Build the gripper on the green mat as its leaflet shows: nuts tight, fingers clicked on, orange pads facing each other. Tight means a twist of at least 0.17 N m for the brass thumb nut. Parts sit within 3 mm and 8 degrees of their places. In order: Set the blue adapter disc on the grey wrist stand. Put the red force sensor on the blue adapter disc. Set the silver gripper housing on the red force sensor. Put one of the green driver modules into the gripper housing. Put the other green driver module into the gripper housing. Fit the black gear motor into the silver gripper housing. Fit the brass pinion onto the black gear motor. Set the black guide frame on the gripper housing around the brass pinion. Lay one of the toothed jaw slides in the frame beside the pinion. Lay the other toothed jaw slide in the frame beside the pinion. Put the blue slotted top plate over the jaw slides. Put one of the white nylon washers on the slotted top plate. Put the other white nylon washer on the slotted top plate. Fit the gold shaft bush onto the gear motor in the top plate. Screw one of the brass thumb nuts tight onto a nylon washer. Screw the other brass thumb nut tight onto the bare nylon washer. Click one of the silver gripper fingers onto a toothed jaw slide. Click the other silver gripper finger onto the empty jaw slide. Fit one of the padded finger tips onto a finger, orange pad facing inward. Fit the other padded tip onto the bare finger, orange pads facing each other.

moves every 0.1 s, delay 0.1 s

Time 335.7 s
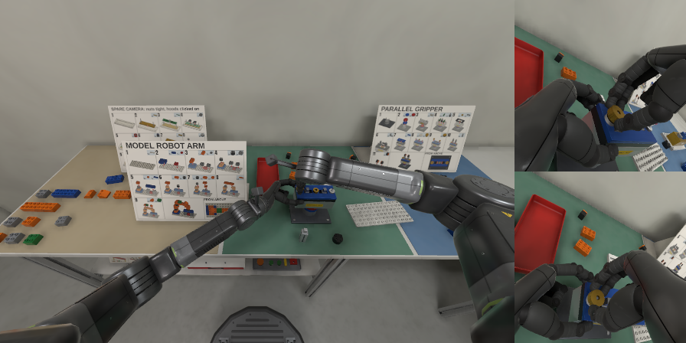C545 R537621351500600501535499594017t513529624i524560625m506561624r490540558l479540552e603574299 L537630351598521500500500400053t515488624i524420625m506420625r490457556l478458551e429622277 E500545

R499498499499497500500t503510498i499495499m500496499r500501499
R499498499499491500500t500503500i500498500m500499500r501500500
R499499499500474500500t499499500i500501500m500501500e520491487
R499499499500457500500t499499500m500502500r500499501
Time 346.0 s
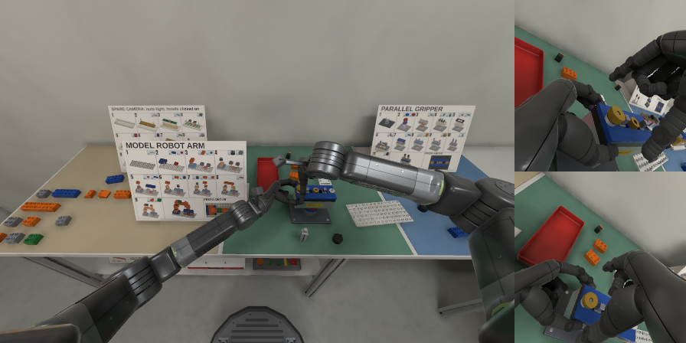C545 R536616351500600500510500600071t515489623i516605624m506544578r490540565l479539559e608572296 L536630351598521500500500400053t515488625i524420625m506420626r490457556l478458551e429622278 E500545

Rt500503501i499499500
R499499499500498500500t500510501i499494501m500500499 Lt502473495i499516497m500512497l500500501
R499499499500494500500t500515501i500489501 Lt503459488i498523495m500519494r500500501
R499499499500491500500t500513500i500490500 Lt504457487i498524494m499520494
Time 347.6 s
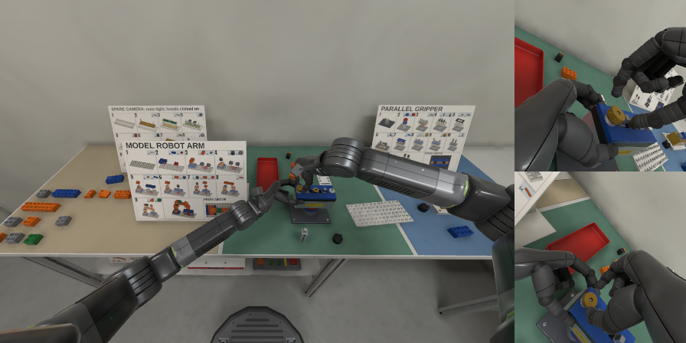C545 R536616351500600500467500595012t516527624i516566624m506543574r490540566l479539559e614570290 L536630351598521500500500400051t515487625i524421625m506421626r490457556l478458551e428622278 E500545

R499500499500490500500t499491502i499510502m500500501r500500501l500500501
R499499499500490500500
R499498499500490501500
R499498499500490501500
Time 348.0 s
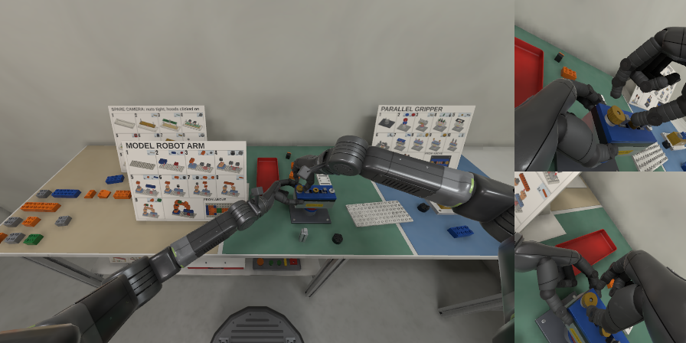C545 R536616351500600500455500589016t515525624i516569625m506543574r490540566l478539560e615569289 L536630351598521500500500400051t515487625i524421625m506421626r490457556l478458551e428622278 E500545

R499499499500490500500
R499502499500492499500
R499506499
R499509499500499500500
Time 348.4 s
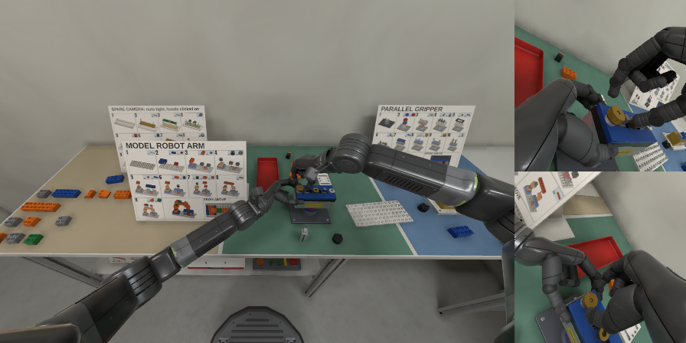C545 R536617351500600500444500583018t515523624i516570625m506543574r490540566l478539560e616568288 L536630351598521500500500400051t515487625i524421625m506421626r490457556l478458551e428622278 E500545

R499509499
R499508499
R499505499
R499502499
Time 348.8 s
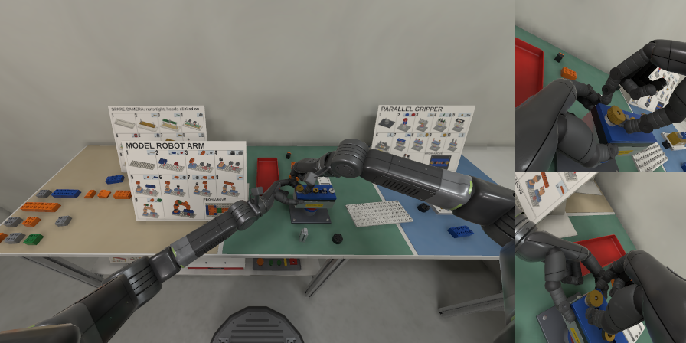C545 R536621351500600500444500583018t515523624i516570625m506543574r490540566l478539560e616570288 L536630351598521500500500400051t515487625i524421625m506421626r490457556l478458551e428622278 E500545

R499500499
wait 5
L498498498
hold
L498498498
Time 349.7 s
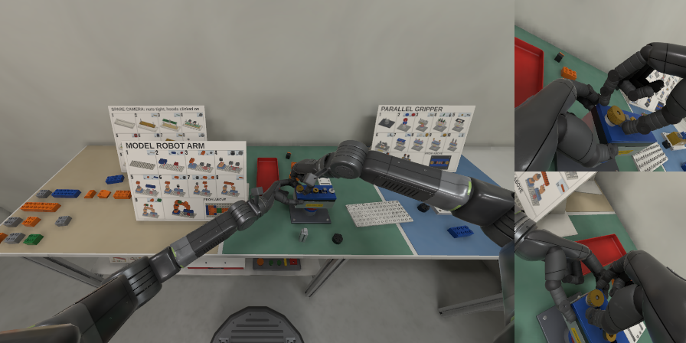C545 R536621351500600500444500583018t515523624i516570625m506543574r490540566l478539560e616571288 L536630351598521500500500400051t515487625i524421625m506421626r490457556l478458551e428622277 E500545

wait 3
R499499498
Rt500504500i499499500
R499499498t500506500i499497500
hold
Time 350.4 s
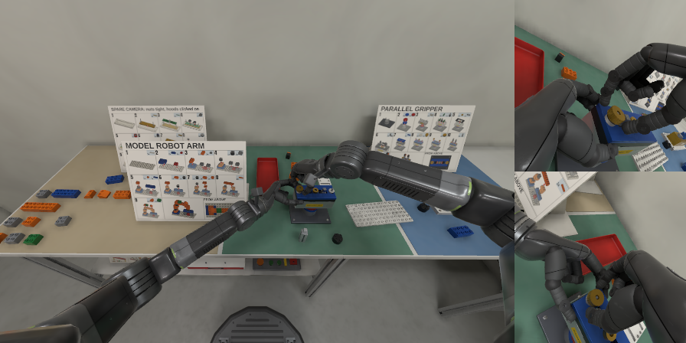C545 R536621351500600500444500583017t515525624i515570625m506543574r490540566l478539560e616571288 L536630351598521500500500400051t515487625i524421625m506421626r490457556l478458551e428622277 E500545

Rt500505500i500496500
Rt500499500i500496500
Ri500496500
Ri500496500
